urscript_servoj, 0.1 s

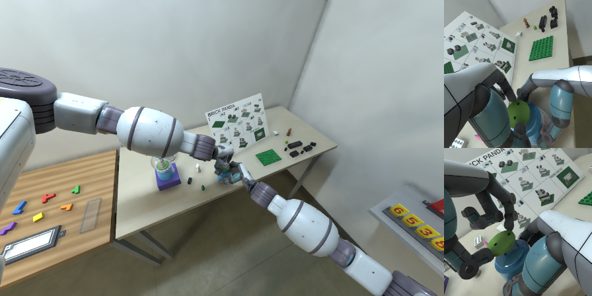R joints 30 37 -48 111 3 -30 107, 619 11 35, 23 83 -50, 96 -26 0, 72, tips 22 10 153, 30 101 155, 6 104 155. L joints 108 36 -122 116 36 -45 78, 619 16 94, 1 0 -100, -87 50 -1, 29, tips 24 -24 135, 25 -90 136, 8 -56 79. Torso joints 532. Head 3 45. Camera 156 4 691, 71 4 -71, 5 -100 0
servoj([0.5173, 0.6540, -0.8445, 1.9400, 0.0481, -0.5222, 1.8629]) # right
rq_move(101) # right
set_thumb([0.022, 0.010, 0.153]) # right
set_index([0.030, 0.101, 0.155]) # right
set_middle([0.006, 0.104, 0.155]) # right
servoj([1.8928, 0.6329, -2.1306, 2.0263, 0.6275, -0.7933, 1.3688]) # left
rq_move(193) # left
set_thumb([0.024, -0.024, 0.135]) # left
set_index([0.025, -0.090, 0.136]) # left
set_middle([0.008, -0.056, 0.079]) # left
set_torso([0.532])
set_head([0.0507, 0.7860])

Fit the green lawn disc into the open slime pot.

servoj([0.5164, 0.6533, -0.8440, 1.9397, 0.0467, -0.5211, 1.8629]) # right
rq_move(132) # right
set_thumb([0.023, 0.034, 0.151]) # right
set_index([0.030, 0.085, 0.153]) # right
set_middle([0.006, 0.096, 0.154]) # right
servoj([1.8874, 0.6424, -2.1310, 2.0173, 0.6348, -0.7540, 1.3557]) # left
rq_move(226) # left
set_thumb([0.025, -0.031, 0.133]) # left
set_index([0.026, -0.084, 0.133]) # left
set_middle([0.009, -0.055, 0.080]) # left
